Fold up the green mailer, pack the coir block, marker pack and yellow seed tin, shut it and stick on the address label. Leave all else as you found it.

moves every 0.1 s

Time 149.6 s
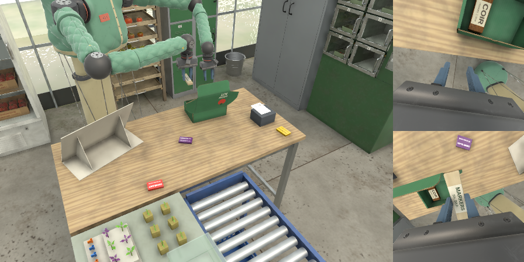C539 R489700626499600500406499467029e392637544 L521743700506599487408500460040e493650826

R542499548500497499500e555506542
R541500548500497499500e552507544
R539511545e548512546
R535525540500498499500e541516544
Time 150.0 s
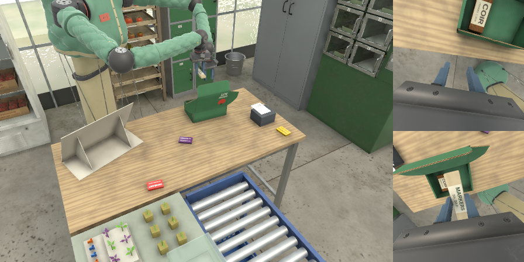C539 R507702646499600500407499463029e413639561 L521743700506599487408500460040e493650826

R522543525e526525534
R510558512e512534524
R501564501e504536517
R497565498e502536516
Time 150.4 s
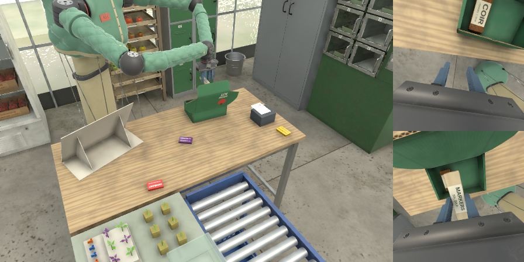C539 R514724654500600500408500462029e419650570 L521743700506599487408500460040e493650825

R497564498e501536517
R498562499e501536519
R499548500e502528517
R498536500e502521514
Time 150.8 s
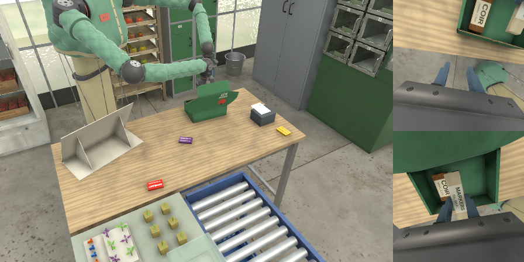C539 R513747653500600500408500462029e418663575 L521743700506599487408500460040e493650826

R498516500
R498504499
hold
hold
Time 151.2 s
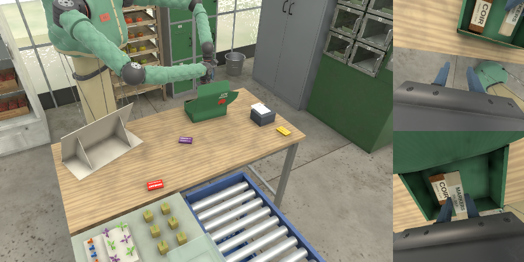C539 R513755653500600500408500462029e418665576 L521743700506599487408500460040e493650825

hold
hold
R498498499 L498498499
hold
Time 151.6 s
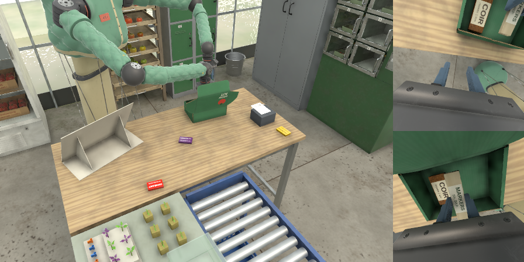C539 R513754653500600500408500462029e417665576 L521743700506599487408500460040e493650825

hold
hold
R498509499
R499522499
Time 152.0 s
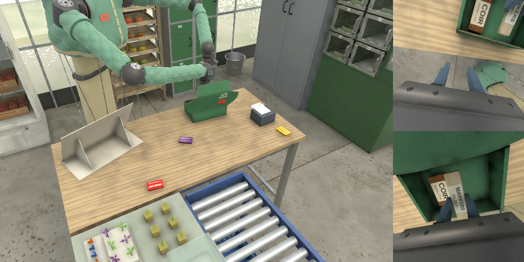C539 R513757653500600500408500462029e417666576 L521743700506599487408500460040e493650825

R499536499
R499542498e503523519
R498535498e503518517
R498525499
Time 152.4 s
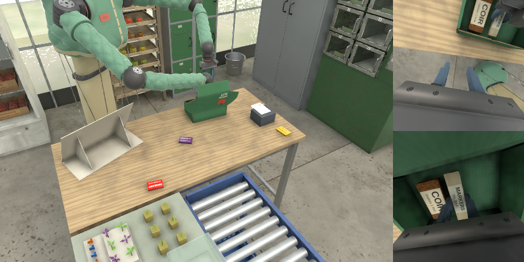C539 R513773652500600500408500462029e417673581 L521743700506599487408500460040e493650825

R498517499
R498515499
R498508500
R499501500500500500510
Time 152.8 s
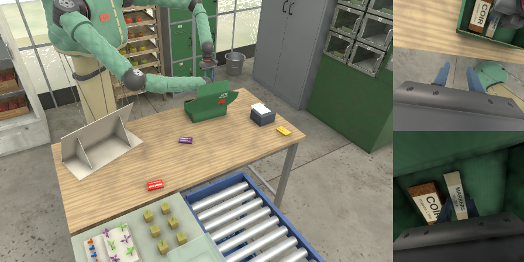C539 R513778652500600500408500462029e416677583 L521743700506599487408500460040e493650825

R499498499500500500508
hold
hold
hold
hold
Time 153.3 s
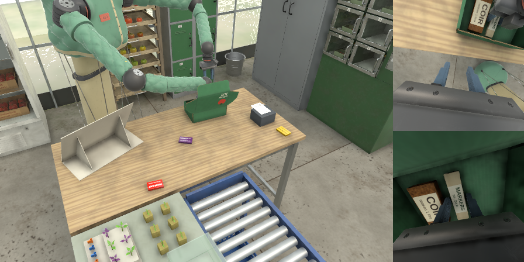C539 R513778652500600500408500462037e416677583 L521743700506599487408500460040e493650825

R499486500
R499473500e506489498
R499457499e506481493
R496450501e505479491
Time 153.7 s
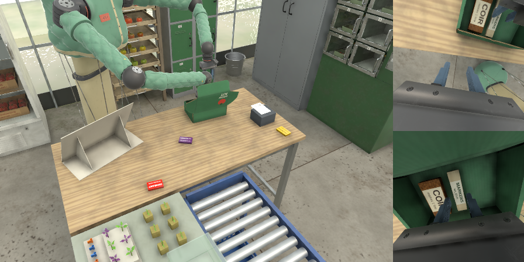C539 R513766652500600500408500462037e417672579 L521743700506599487408500460040e493650825

R484450509e501481489
R469460516e497487488
R459469521e494493489
R456475524e494497491
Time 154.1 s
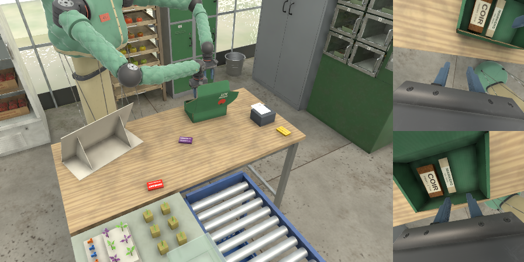C539 R500750659501600500408500462037e414665572 L521743700506599487408500460040e493650825

R462483520e496499495
R473489514
R485494507
hold
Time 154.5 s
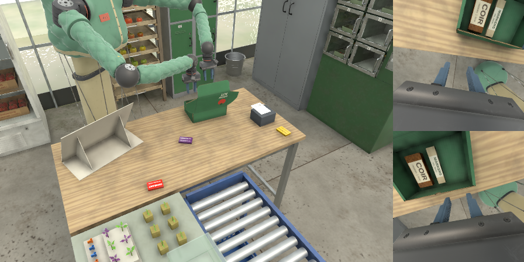C539 R491746664500600500408500462037e412664569 L521743700506599487408500460040e493650825

hold
hold
hold
B500501499
B500503498
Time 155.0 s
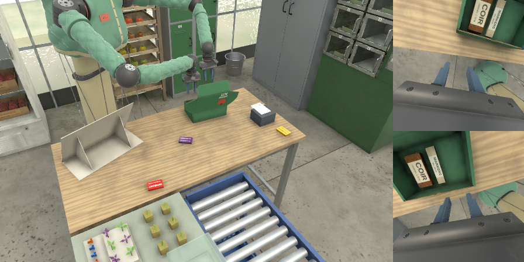C539 R491746664500600500408500462037e412664569 L521743700506599487408500460040e493650825

B500507496
B500510494
B500513492
B500515492
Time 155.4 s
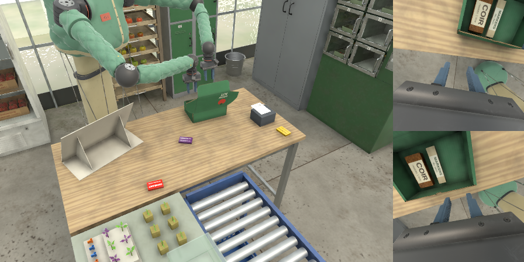C539 R492746665500600500407500463037e412664571 L522743700505599487408500462040e497650826

B500518490
B500521488
B500523486
B500525485
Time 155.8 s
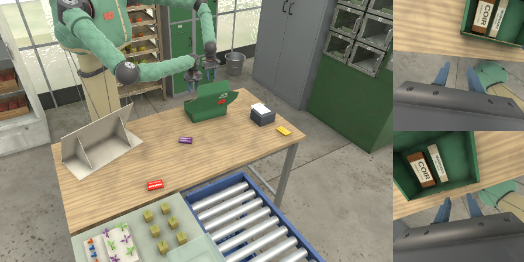C539 R494746667500600500406500467037e411664576 L526743701505599487406500465040e504650828

B501528484
B501531482
B500534480
B500536480
